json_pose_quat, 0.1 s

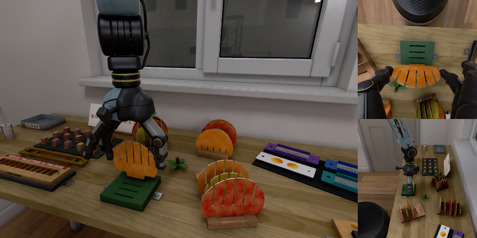R 527 -231 89, -1 0 -100, 41 91 0, 117, tips 0 -73 176, 30 111 167, 0 67 178, -30 111 167. Camera 87 -297 344, 93 -10 -34, -11 -99 0
{"arm": {"position": [0.527, -0.231, 0.089], "rotation": [0.005, -0.209, -0.978, 0.001], "gripper": 0.117, "thumb": [0.000, -0.073, 0.176], "index": [0.030, 0.111, 0.167], "middle": [0.000, 0.067, 0.178], "ring": [-0.030, 0.111, 0.167]}}

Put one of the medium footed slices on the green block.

{"arm": {"position": [0.527, -0.231, 0.088], "gripper": 0.102, "thumb": [0.000, -0.070, 0.177], "index": [0.030, 0.111, 0.168], "middle": [0.000, 0.062, 0.179]}}
